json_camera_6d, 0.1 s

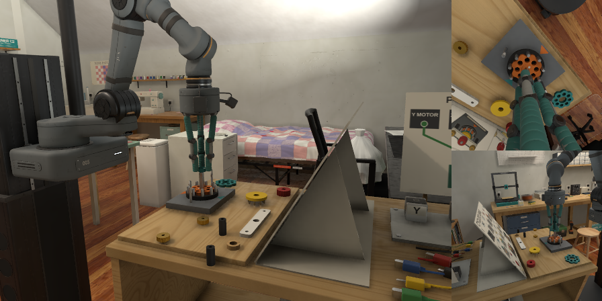R -62 39 894, 2 98 21, -91 -7 42, 22. Base. Camera 330, -2 -98 -20
{"arm": {"position": [-0.062, 0.039, 0.894], "rotation": [-0.421, 0.196, -0.886, -0.907, -0.069, 0.415], "gripper": 0.022}, "base": [0.000, 0.000, 0.000]}

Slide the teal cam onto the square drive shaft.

{"arm": {"position": [-0.062, 0.042, 0.895], "rotation": [-0.425, 0.195, -0.884, -0.905, -0.069, 0.420], "gripper": 0.018}, "base": [0.000, 0.000, 0.000]}
